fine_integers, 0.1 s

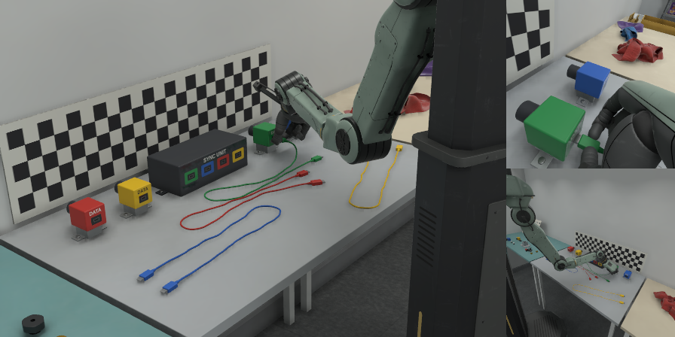R 762 -64 37, 34 21 -92, 50 -87 -2, 5, tips 22 38 128, 24 69 131, 8 54 76, -14 52 67. Base. Camera -908 787 744, 84 -38 -39, -43 -90 -3
76200,-6394,3687,-28624,-7574,-5848,453,2218,3831,12805,2427,6947,13071,796,5442,7589,-1353,5177,6695,0,0,0

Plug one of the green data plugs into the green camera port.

76345,-6306,3665,-28623,-7574,-5842,0,2518,5131,12205,2727,5747,12371,798,5442,7604,-1351,5181,6687,4,0,1
